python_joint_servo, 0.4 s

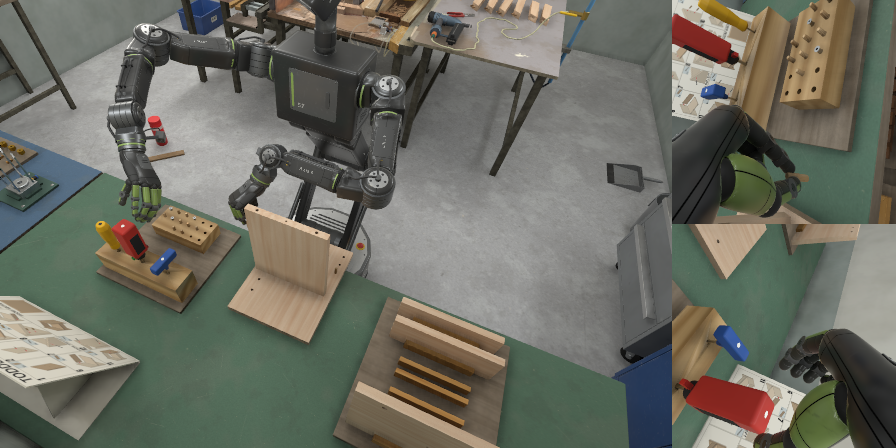R joints 113 43 -117 81 116 -32 -71, 660 -209 1065, 67 -15 -73, 14 99 -8, 68, tips 15 5 125, 21 88 125, 4 88 125, -13 89 121, -28 90 109. L joints 74 19 -87 109 39 -75 42, 466 -37 909, 20 18 -96, -70 71 -1, 0, tips 15 -37 124, 16 -55 126, 7 -45 64, -10 -43 57, -21 -41 52. Torso joints 414. Base. Camera 1030 462 1778, -60 -23 -77, -41 91 6
right.servo_j([1.979, 0.750, -2.047, 1.410, 2.027, -0.554, -1.237])
right.gripper.move(0.068)
right.move_thumb(0.015, 0.005, 0.125)
right.move_index(0.021, 0.088, 0.125)
right.move_middle(0.004, 0.088, 0.125)
right.move_ring(-0.013, 0.089, 0.121)
right.move_little(-0.028, 0.090, 0.109)
left.servo_j([1.297, 0.338, -1.512, 1.901, 0.674, -1.310, 0.739])
left.gripper.move(0.000)
left.move_thumb(0.015, -0.037, 0.124)
left.move_index(0.016, -0.055, 0.126)
left.move_middle(0.007, -0.045, 0.064)
left.move_ring(-0.010, -0.043, 0.057)
left.move_little(-0.021, -0.041, 0.052)
torso.move(0.414)
base.move(0.000, 0.000, 0.000)

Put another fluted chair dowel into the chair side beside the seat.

right.servo_j([1.977, 0.751, -2.047, 1.410, 2.027, -0.554, -1.238])
right.move_thumb(0.016, 0.005, 0.125)
right.move_middle(0.004, 0.089, 0.126)
right.move_ring(-0.012, 0.089, 0.121)
right.move_little(-0.028, 0.091, 0.109)
left.servo_j([1.250, 0.660, -1.508, 2.138, 0.668, -1.244, 0.686])
left.move_thumb(0.016, -0.046, 0.121)
left.move_index(0.018, -0.045, 0.122)
left.move_ring(-0.010, -0.043, 0.056)
